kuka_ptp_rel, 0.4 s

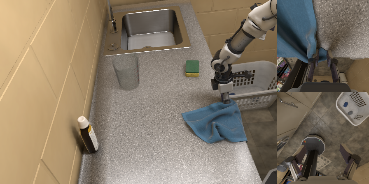R joints 142 -1 102 0 -40 0, 563 -252 98, 0 0 -100, 0 -100 0, 96. L joints 134 -4 107 18 -35 32, 518 193 19, -12 -12 -99, 71 -71 0, 23. Torso joints 661. Camera 215 907 803, 56 -46 -69, -71 -69 -11

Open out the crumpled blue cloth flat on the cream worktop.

R: PTP_REL {A1 -0.12, A2 0.06, A3 -0.16, A4 -0.05, A5 -0.07, A6 -0.01}
L: PTP_REL {A1 -2.32, A2 -1.38, A3 -5.83, A4 2.78, A5 -5.35, A6 0.65}
